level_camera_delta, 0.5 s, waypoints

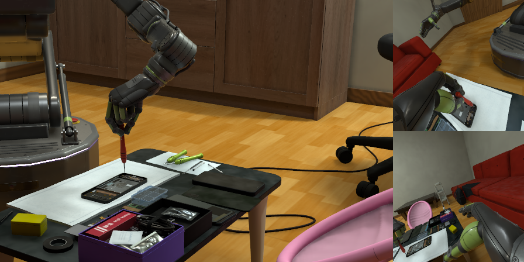R -562 277 1194, 85 50 16, 31 -22 -93, 96, tips 15 -12 123, 21 106 124, 4 106 125, -13 107 122, -28 104 102. L -159 401 1360, -10 99 13, 94 5 33, 0, tips 14 -40 124, 24 -56 125, 6 -54 125, -11 -43 56, -22 -42 51. Camera 796, 1 28 96, 100 -2 0

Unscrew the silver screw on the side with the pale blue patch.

R500500500 L500504500494500503500t502491497i498506498m500503498r500500500l500500500
